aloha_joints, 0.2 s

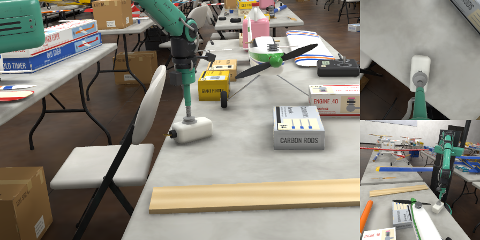R joints -17 93 8 27 0 52 17, 614 172 46, 1 0 -100, 0 -100 0, 40. Torso joints 854. Camera -131 -798 472, 56 76 -32, 79 -61 -7
[-0.301, 1.625, 0.134, 0.465, -0.004, 0.911, 0.303, 1.00, 0.854]

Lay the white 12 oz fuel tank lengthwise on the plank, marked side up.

[-0.302, 1.627, 0.134, 0.465, -0.004, 0.911, 0.304, 0.00, 0.854]
